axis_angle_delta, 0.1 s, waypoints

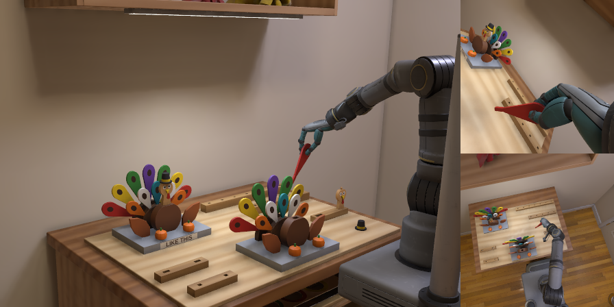R 498 -63 1105, 20 6 -98, 94 26 21, 0, tips 15 39 102, 19 54 108, 4 49 106. Base. Camera -518 1116 1464, 74 -64 -23, -65 -76 2

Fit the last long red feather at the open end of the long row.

position: -6.2 3.4 -10.3; rotation: 1.00 -0.02 -0.02 29.5; thumb: 0.0 1.7 -0.9; index: -0.1 -0.8 -0.2; middle: 0.0 -0.9 -0.4
base: 0.0 0.1 0.0
